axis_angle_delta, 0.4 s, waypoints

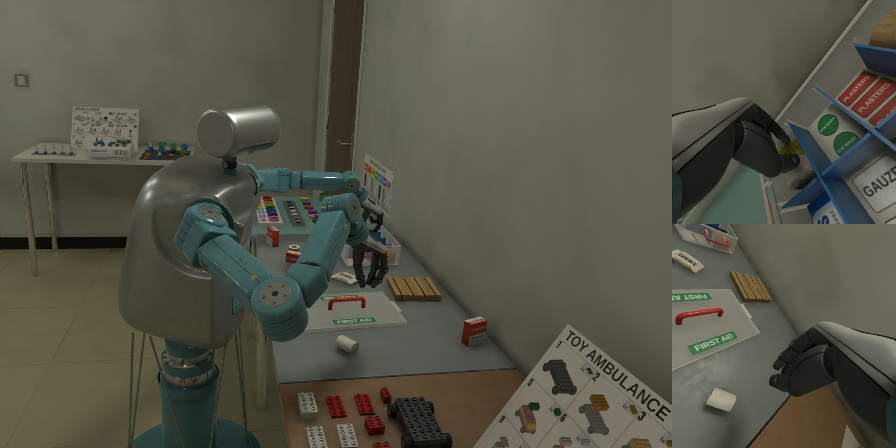R 479 -165 972, 0 0 -100, 82 58 0, 8, tips 15 35 124, 21 58 126, 4 59 125. L 547 651 842, -4 18 -98, -98 -20 0, 8, tips 15 -31 124, 16 -64 124, 7 -43 72. Base. Camera 376 -1345 1482, 2 95 -30, 100 0 7

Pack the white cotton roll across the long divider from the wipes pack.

right position: 0.0 0.0 0.0; gripper: 0.8; thumb: 0.0 0.0 0.0; index: 0.0 0.0 0.0; middle: 0.0 0.0 0.0
left position: -1.2 0.0 -0.1; rotation: 0.04 0.00 1.00 1.0; gripper: 0.7; thumb: 0.0 -0.1 0.0; index: 0.0 -0.1 0.0; middle: 0.0 0.0 -0.3
base: 0.0 0.0 0.0
